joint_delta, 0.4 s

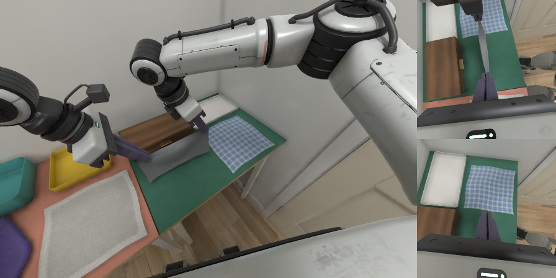R joints 107 6 -103 85 92 -101 144, 489 -72 930, 19 -40 -90, -93 -37 -3, 2. L joints 88 56 -79 125 93 -73 1, 411 117 929, 18 -39 -90, -93 -38 -2, 2. Torso joints 293. Base. Head -12 48. Camera 147 -16 1261, 65 -14 -74, -21 -98 0

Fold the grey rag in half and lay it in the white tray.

R503587476498402590443499 L523350469392375498536499 B500500500 E500500
